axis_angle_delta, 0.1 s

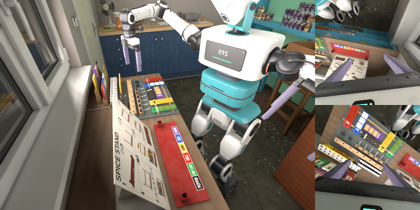R 381 -430 256, 0 0 -100, 0 100 0, 128. L 360 376 319, 29 -25 -92, 16 96 -22, 128. Base. Camera 826 418 664, -47 -65 -60, -80 60 -3

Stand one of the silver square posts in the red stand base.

right position: 0.0 0.0 0.0
left position: 0.5 -1.4 -0.1; rotation: -0.03 -0.30 -0.95 6.8
base: 0.0 0.0 0.0
